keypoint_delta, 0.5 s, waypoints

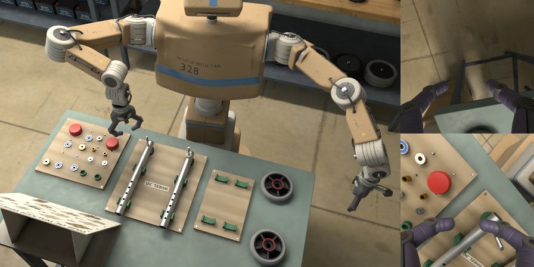R -269 1240 911, 1 100 -1, 90 -1 44, 32, tips 0 -25 130, 0 24 131. L 556 1263 638, 0 100 0, -46 0 -89, 56, tips 0 37 146, 0 -36 147. Base. Camera 1344, 1 81 59, 100 -1 0

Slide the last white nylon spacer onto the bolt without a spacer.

R368572537494499497501500505t500499499i500501500 L500500500497500496501500504i500500500
